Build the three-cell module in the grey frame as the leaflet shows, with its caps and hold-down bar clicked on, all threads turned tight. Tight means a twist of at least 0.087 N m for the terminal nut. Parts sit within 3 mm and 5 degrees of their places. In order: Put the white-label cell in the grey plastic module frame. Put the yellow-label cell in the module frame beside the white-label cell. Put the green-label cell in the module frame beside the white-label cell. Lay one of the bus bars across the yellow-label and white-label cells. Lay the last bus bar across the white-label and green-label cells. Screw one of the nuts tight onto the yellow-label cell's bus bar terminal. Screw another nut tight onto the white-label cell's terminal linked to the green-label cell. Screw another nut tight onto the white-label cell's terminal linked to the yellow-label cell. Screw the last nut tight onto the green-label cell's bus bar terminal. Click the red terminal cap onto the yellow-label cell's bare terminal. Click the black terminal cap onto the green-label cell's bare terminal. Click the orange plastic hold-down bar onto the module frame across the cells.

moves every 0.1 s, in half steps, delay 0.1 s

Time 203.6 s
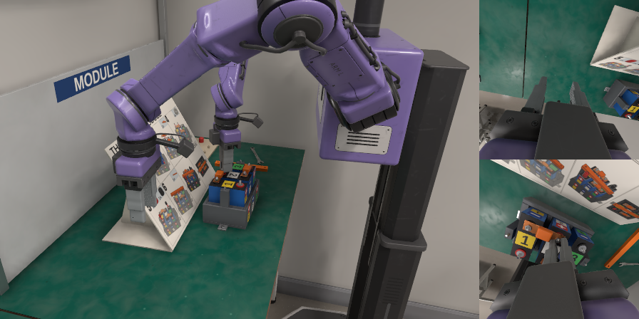C526 R493630497500600501463499593009e515512548 L455610412500600500519500598046e515509376

hold
R496500503500472500504
R495500504500442500500
R495500506500404500500e487536550
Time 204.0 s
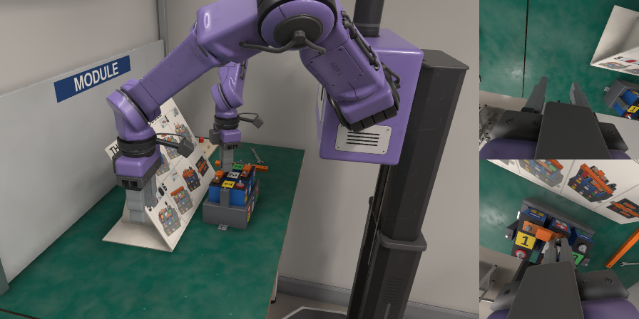C526 R493630498500600501462499592013e515512548 L455610412500600500519500598046e515509376

R494500508500376500500e487546559
R491500509500360500500e487554563
R487500507500352500500e490552558
R487500504500350500500e490554549
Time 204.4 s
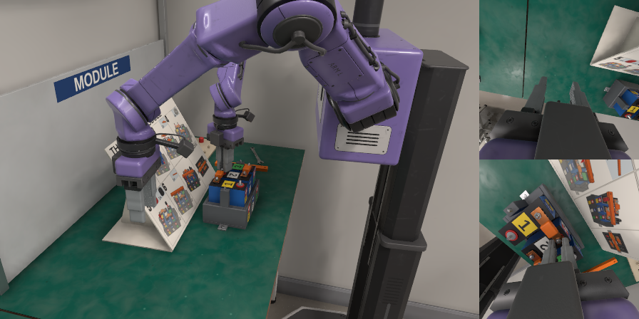C526 R492630499500600500416500554013e513518557 L454610412500600500519500598046e515509376

R486500502502350501500e491554543
R488500498502350501500e492554537
R488500496502358501500e493550530
R492500498500396500500
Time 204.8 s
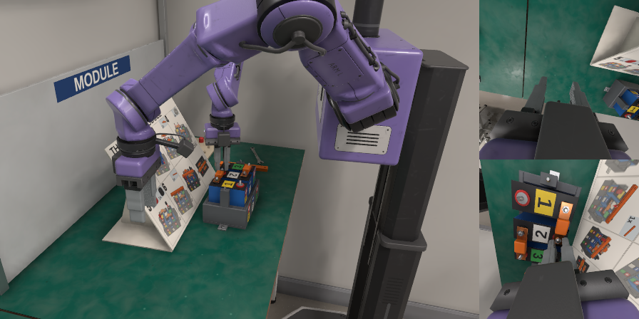C526 R490630499500600500403500474013e512527564 L454610412500600500519500598046e515509376

hold
hold
R501500498
hold
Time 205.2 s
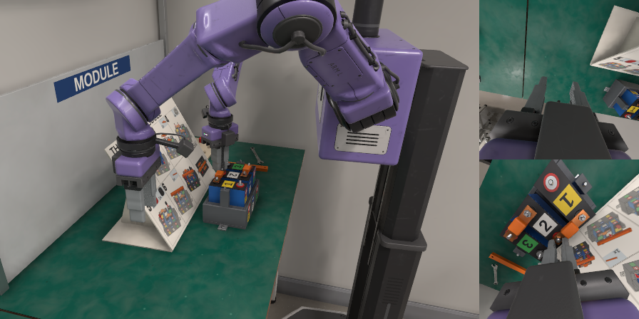C526 R489630499500600500424500434013e511531567 L454610412500600500519500598046e515509376

hold
R503500499500526500495
R506500501500556500500
R510500503500594500500e503468481
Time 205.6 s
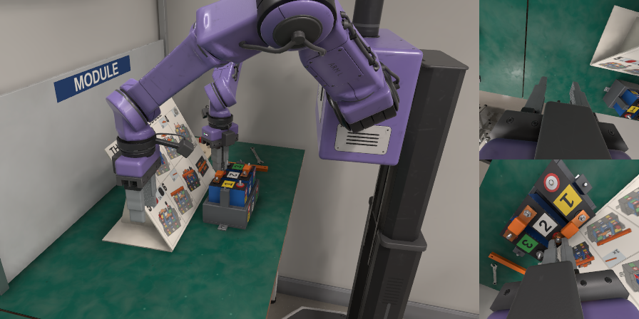C526 R489630499500600500423500436010e511531567 L454610412500600500519500598046e515509376

R512500504500622500500e506460476
R512500502500640500497e506454467
R514500498500648500500e508450459
R513500496500650500500e509448453
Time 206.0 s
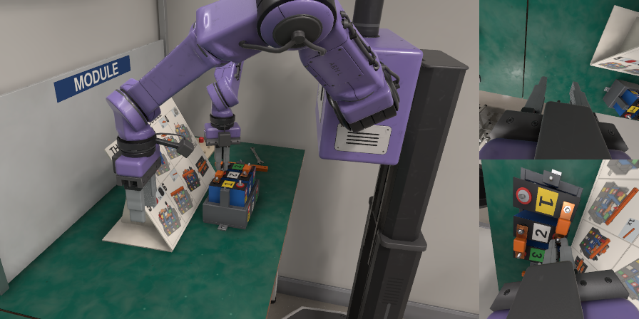C526 R490630499499600500400499490009e512525563 L454610412500600500519500598046e515509376

R512500495498650499500e511448445
R509500491498650499500e513448441
R507500490500642500500e515452438
R504500493500604500500e511468454
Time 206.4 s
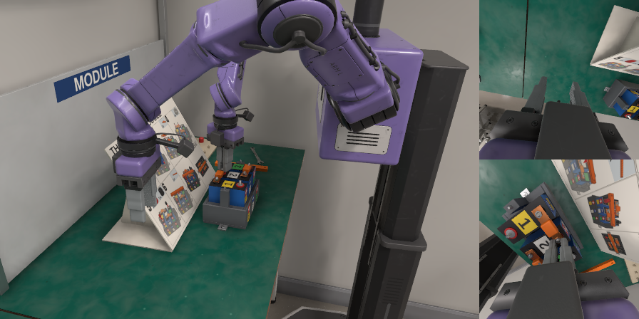C526 R493630498500600500426500567009e514516554 L455610412500600500519500598046e515509376

R500500496
R498500499499524502500
hold
hold
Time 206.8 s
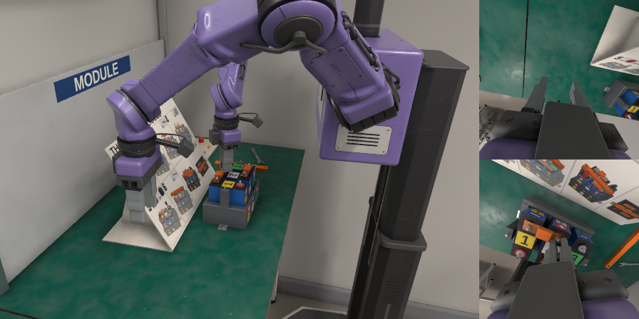C526 R493630497500600501463500593009e515512548 L455610412500600500519500598046e515509376

hold
hold
R496500503500472500504
R495500504500442500500
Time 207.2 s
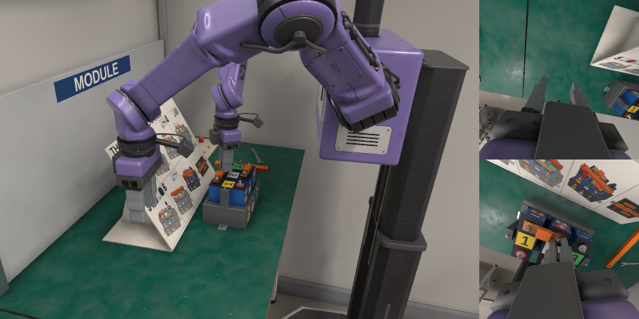C526 R493630497500600500464500593009e515512548 L455610412500600500519500598046e515509376

R492500507500404500500e488534548
R491500509500378500500e486546556
R489500508500360500500e486554561
R487500507500352500500e488556557
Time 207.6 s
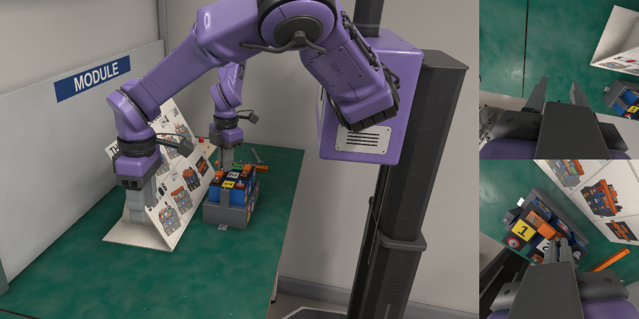C526 R493630498500600500429500570009e514516554 L455610412500600500519500598046e515509376

R487500502500348500500e490556549
R487500500502350501500e491554543
R488500498502350501500e492554537
R488500498500358500500
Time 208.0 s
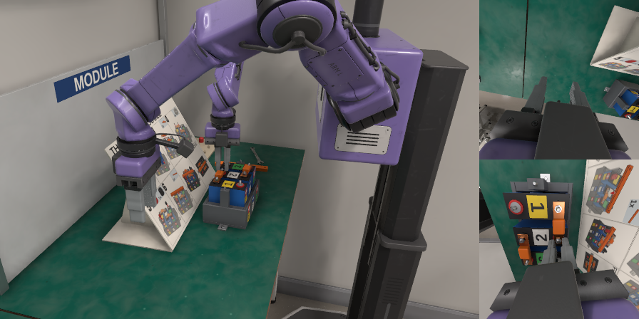C526 R491630499500600500400500495013e512525563 L454610412500600500519500598046e515509376

R492500498500396500500
hold
R498500499
hold
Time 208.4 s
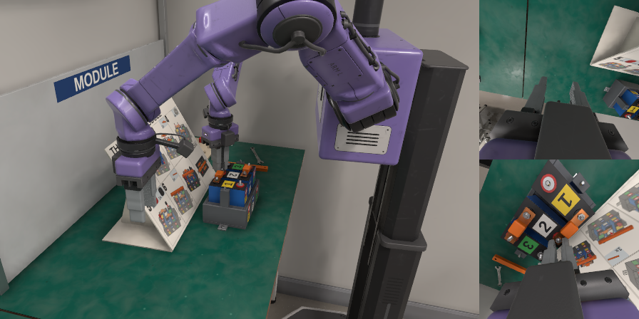C526 R489630499500600500423500436013e511531567 L454610412500600500519500598046e515509376

R501500498500498500500
hold
hold
hold
R503500499500526500495
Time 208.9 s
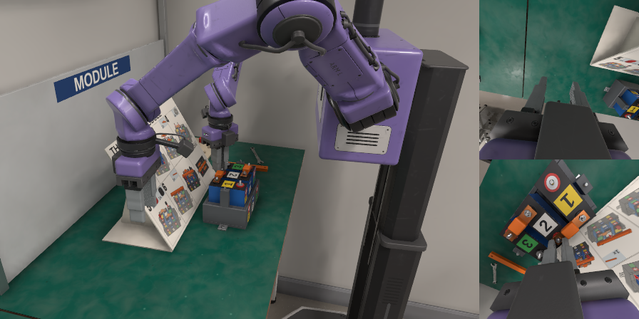C526 R489630499500600500425500434013e511531566 L454610412500600500519500598046e515509376

R506500501500556500500e502484492
R508500502500594500500
R512500504500622500500e505464478
R512500502500640500500e507454470
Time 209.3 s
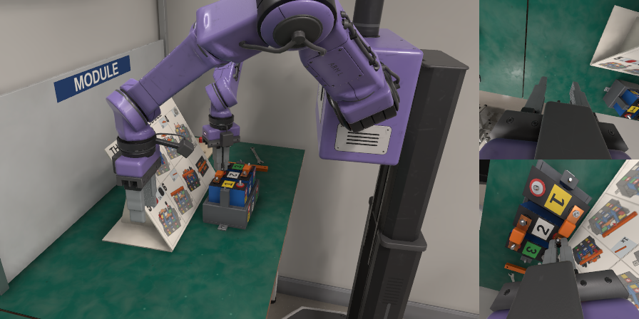C526 R490630499500600500407500462009e511529565 L455610412500600500519500598046e515509376

R513500500500648500497e508450463
R513500498500650500500e510448455
R512500495500650500500e510448447
R511500492500650500500e513448441
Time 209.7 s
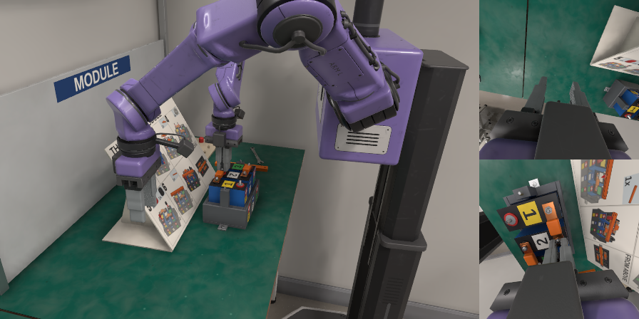C526 R492630499500600500409500541009e513521560 L455610412500600500519500598046e515509376

R508500493500642500500e515450438
R505500494499604502500e512464452
hold
R500500500500524500500
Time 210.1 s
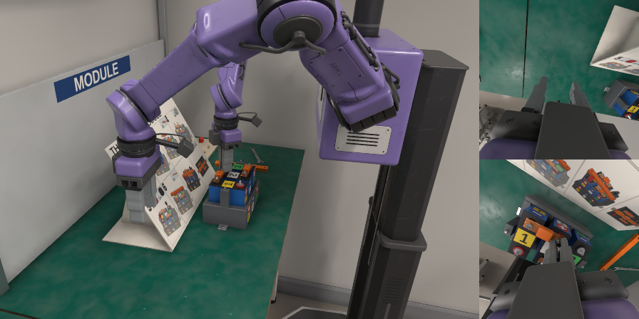C526 R493630497500600501458499591009e515513550 L454610412500600500519500598046e515509376

hold
hold
hold
R498500504500472500504
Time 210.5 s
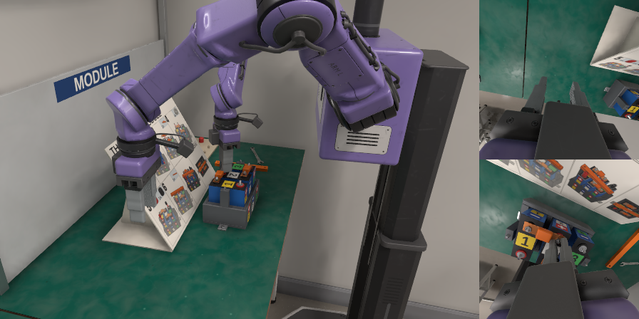C526 R493630497500600500464500593009e515513549 L454610412500600500519500598046e515509376

R497500505500442500500
R495500506500404500500e490532545
R494500508500378500500e489544555
R490500506500362500500e489550560
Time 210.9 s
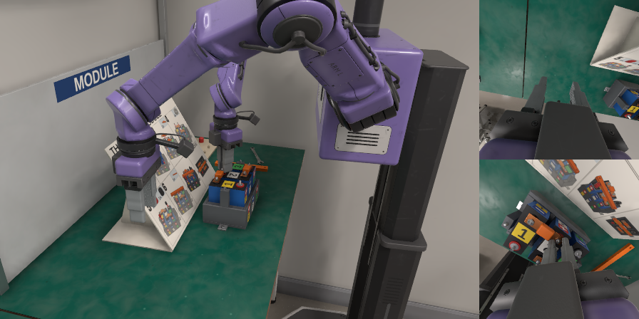C526 R493630498500600500435500576013e514515552 L454610412500600500519500598046e515509376

R489500508500354500500e490552553
R487500504500352500500e491552547
R486500502500350500500e492552541
R488500498500350500500e493552535
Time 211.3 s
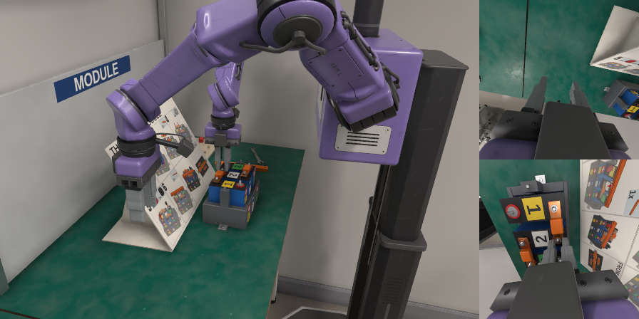C526 R491630499500600500400500505013e512523561 L454610412500600500519500598046e515509376

R488500496500356500500e494548529
R493500496500396500500e495536518
hold
hold
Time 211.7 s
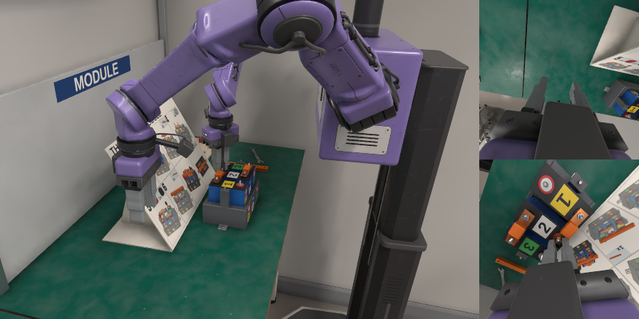C526 R489630499500600500421500438013e511531566 L454610412500600500519500598046e515510376

hold
R500500500500498500500
hold
hold
hold
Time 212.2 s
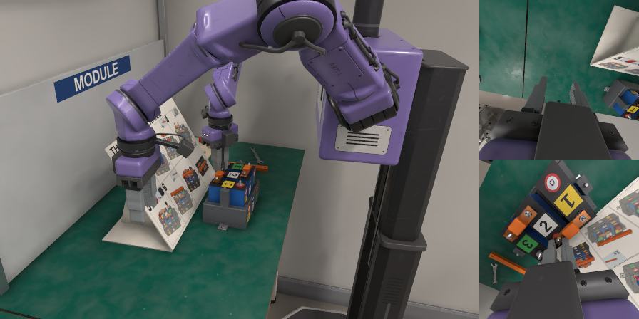C526 R489630499500600500425500434013e511532567 L454610412500600500519500598046e515509376

R502500501500526500487
R504500502499556502500
R509500505499594502500e504470484
R512500504500622500500e505460478
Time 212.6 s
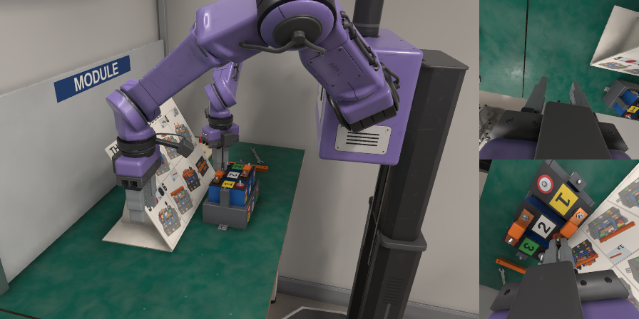C526 R489630499500600500415500448009e511531566 L454610412500600500519500598046e515509376

R512500502500640500500e507454470
R514500498500648500500e507450461
R513500496500650500500e508450455
R512500495500650500500e509448448
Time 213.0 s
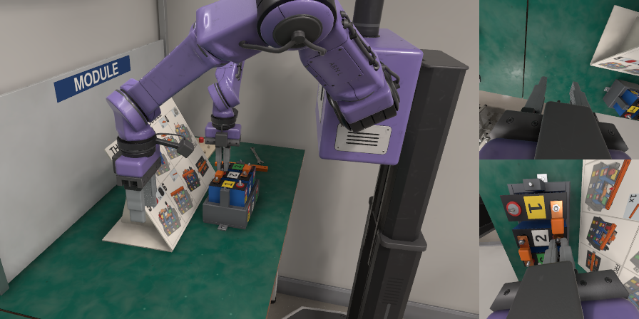C526 R491630499499600500402499521009e512524562 L455610412500600500519500598046e515509376

R509500491500650500500e512448443
R507500490500642500500e514452439
R504500493499604502500
hold
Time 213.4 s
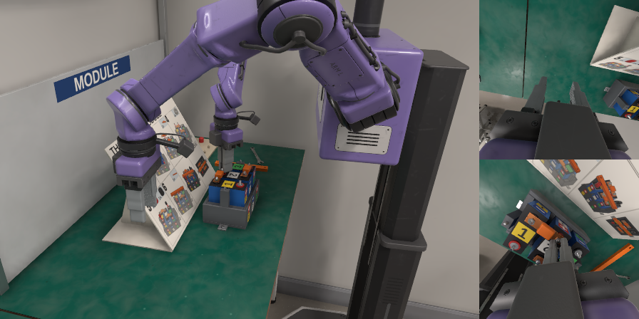C526 R493630498500600501448499586009e514515553 L455610412500600500519500598046e515509376

R498500499499524502500
hold
R497500501500502500500
hold
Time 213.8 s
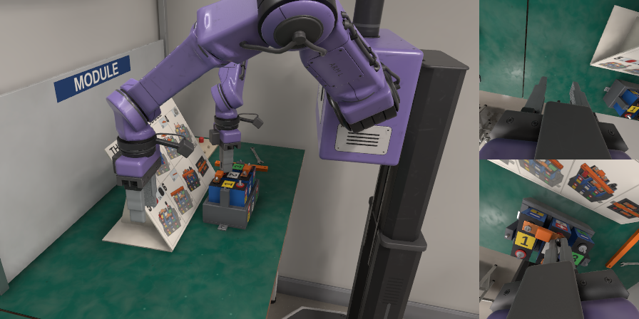C526 R493630497500600500464500593009e515513549 L455610412500600500519500598046e515510376

hold
hold
R496500503500472500510
R495500504500442500504
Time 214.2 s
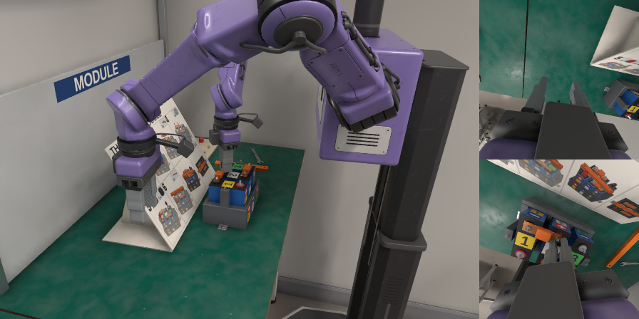C526 R493630498500600501464499593014e515513549 L455610412500600500519500598046e515509376

R495500504500404500500e489534546
R494500508500378500500
R492500507500360500500
R489500508500352500500e489554555
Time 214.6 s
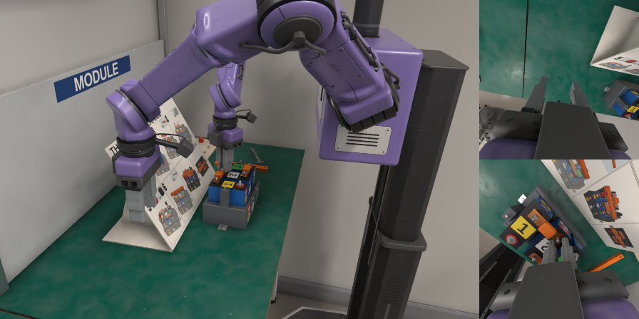C526 R492630498500600500422500563013e514517555 L454610412500600500519500598046e515509376

R487500504500350500500e491556552
R486500502500350500500e492556545
R488500498500350500500e493552535
R488500496500358500500e495546527
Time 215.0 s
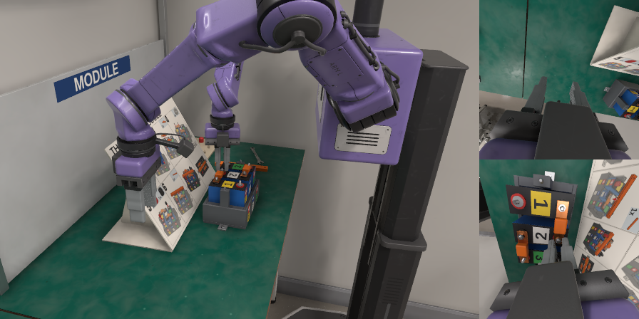C526 R490630499500600500401500484013e512526563 L454610412500600500519500598046e515509376

R493500496500396500500e496532516
Re498518508
hold
R500500500
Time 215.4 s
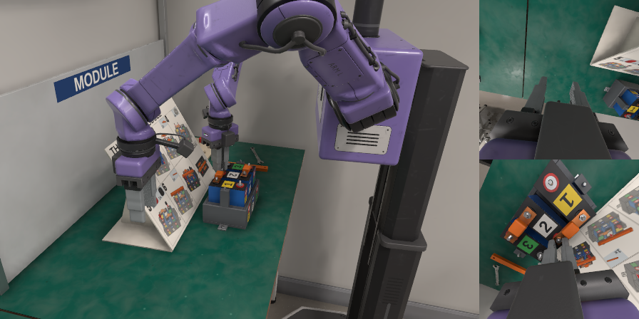C526 R489630499500600500424500435013e511532567 L454610412500600500519500598046e515509376

R500500500500498500500
hold
hold
hold
R502500501500526500487
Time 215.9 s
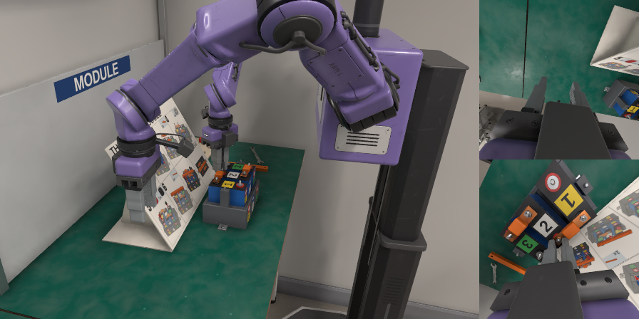C526 R489630499500600500425500434013e511532567 L454610412500600500519500598046e515509376

R505498503500556500500e502482492
R509498505500594500500
R512498504500622500500e506458476
R512498502500640500500e507454470
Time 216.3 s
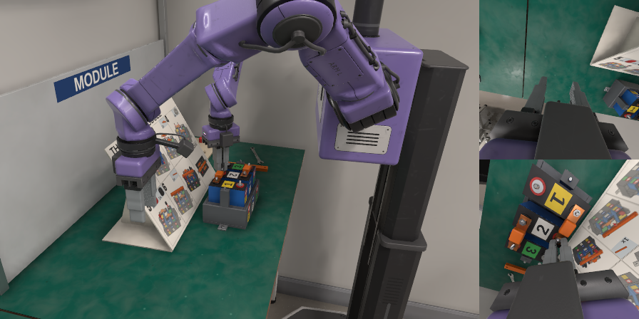C526 R490630499500600500408500462009e511530566 L454610412500600500519500598046e515509376

R513498500500648500500e508452463
R513498498500650500500e509450457
R512498495500650500500e509448448
R509498491500650500500e511448440
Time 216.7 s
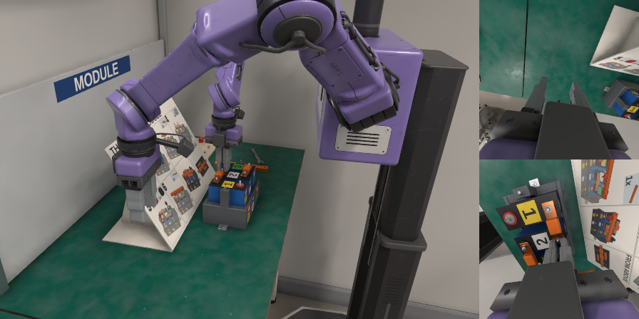C526 R492630499500600500409500541009e513522560 L454610412500600500519500598046e515509376

R507498490500644500500e513450437
R504498493500604500500e511464454
R502498496499560502500e507480474
hold
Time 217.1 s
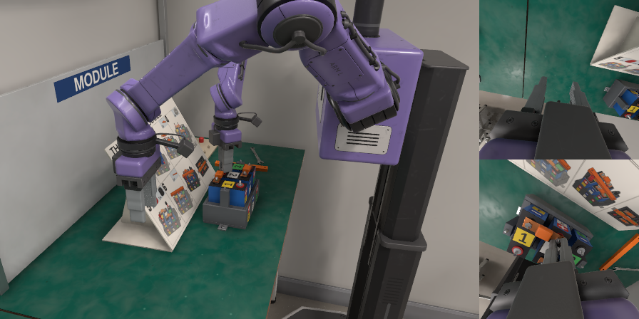C526 R493630498500600500458500591009e514514551 L455610412500600500519500598046e515509376

hold
hold
hold
R498498504500474500510
R495498504502444501504
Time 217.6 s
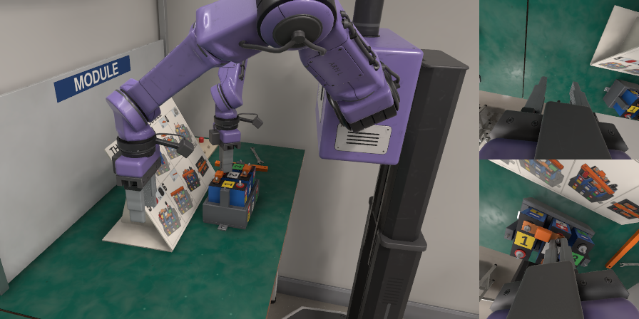C526 R493630497500600500463500593009e515513550 L454610412500600500519500598046e515509376

R495500506500406500500e491534543
R494500508500378500500e488546553
R491500509500360500500e489554560
R489500508500354500500e490554553
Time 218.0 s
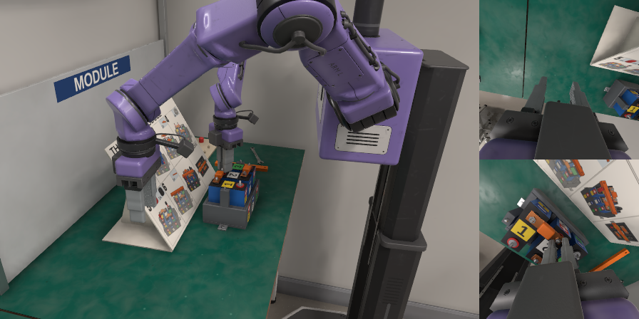C526 R492630498500600500428500570013e513517555 L454610412500600500519500598046e515509376

R488500505500352500500e492554545
R488500501502350501500e493554539
R488500498502350501500e493550530
R488500496500358500500e493550526
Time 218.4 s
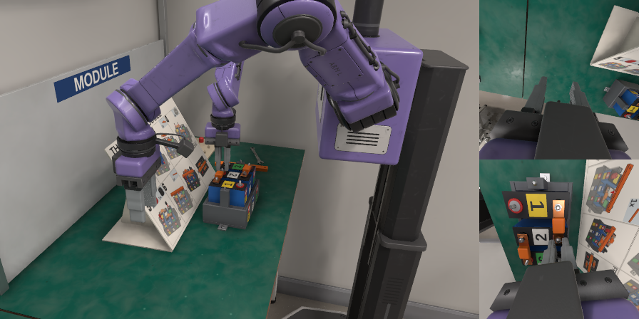C526 R491630499500600500400500495013e512526564 L454610412500600500519500598046e515509376

R490500497500396500500
hold
R498500499500476500500
hold
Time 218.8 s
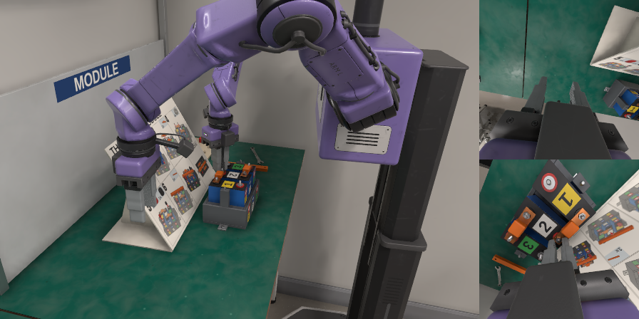C526 R489630499500600500423500436013e511532567 L454610412500600500519500598046e515509376

hold
hold
hold
R502500501500518500487
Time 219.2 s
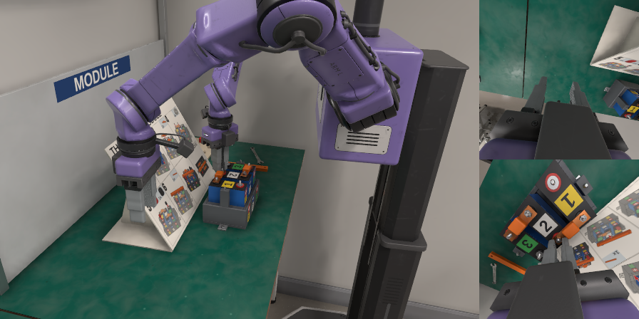C526 R489630498500600500425500434013e511532567 L454610412500600500519500598046e515509376

R504500502500538500500
R505500503500566500500e503480490
R507500504500582500500
R507500504500578500500
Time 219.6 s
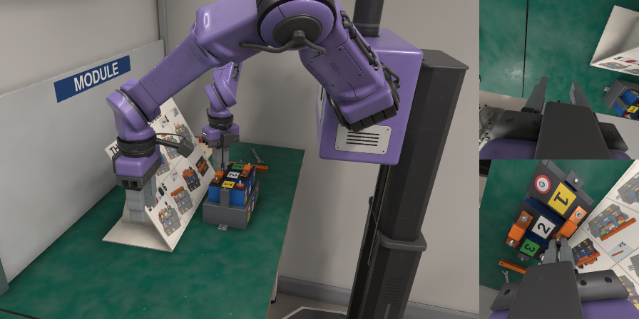C526 R489630499500600500412500452009e511531566 L454610412500600500519500598046e515509376

R506500501500562500500
R504500500500546500500e502486492
R504500500500538500500
R500500500500498500500
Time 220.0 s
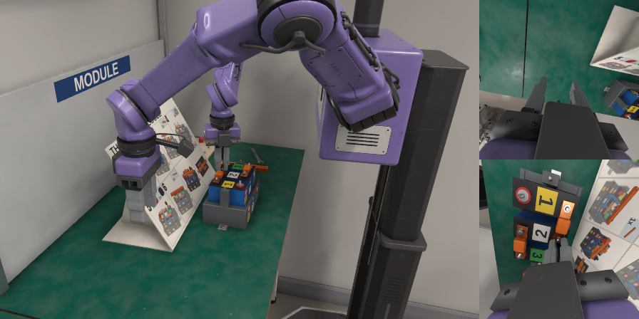C526 R490630499500600500401500484009e512527564 L454610412500600500519500598046e515509376

hold
hold
hold
hold
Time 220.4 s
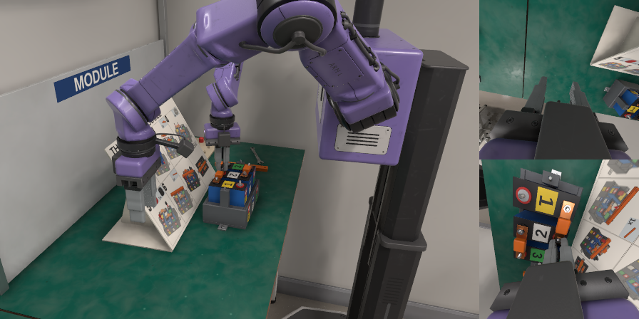C526 R490630499500600500402500481009e512527564 L454610412500600500519500598046e515509376

hold
Re503472477
Re508440446
Re516416418
Re521412403
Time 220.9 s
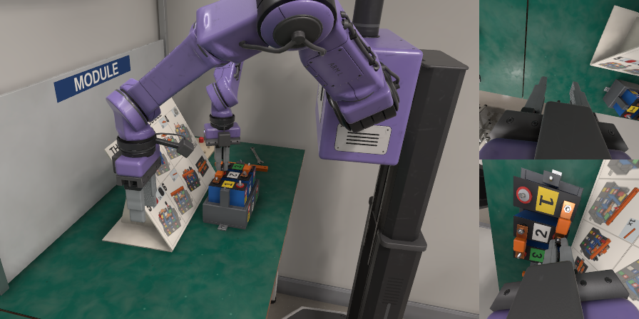C526 R490630499500600500402500480009e512524562 L454610412500600500519500598046e515509376

Re528420395
Re531432394
Re533444398
Re530458408
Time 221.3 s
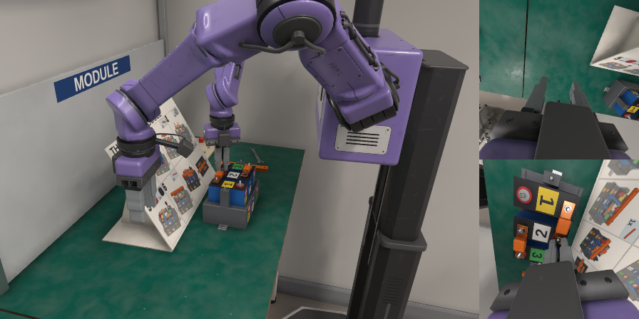C526 R490630499500600500402500480009e516510546 L454610412500600500519500598046e515510376

hold
hold
hold
hold
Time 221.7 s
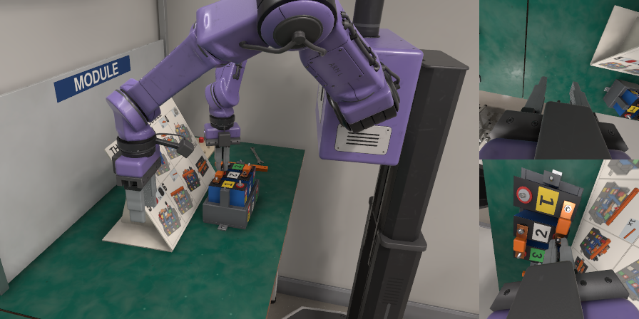C526 R490630499500600500402500480009e520505535 L454610412500600500519500598046e515509376

hold
R500500500500500500510
R500500500500500500505
R500498500
